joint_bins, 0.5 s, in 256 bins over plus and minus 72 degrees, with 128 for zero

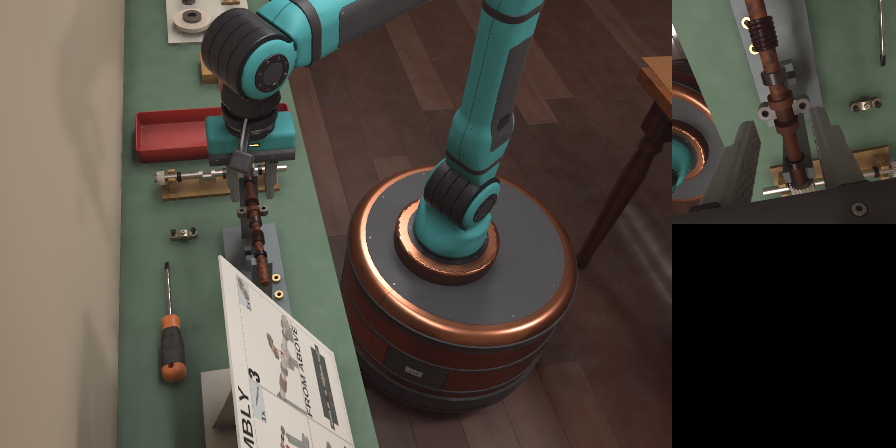R joints -21 0 94 0 87 121, 616 215 1023, 0 0 -100, 98 -17 0, 38. Camera 783 827 1684, -29 -59 -75, -93 36 8

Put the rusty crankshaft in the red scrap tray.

128 128 131 128 125 128 87
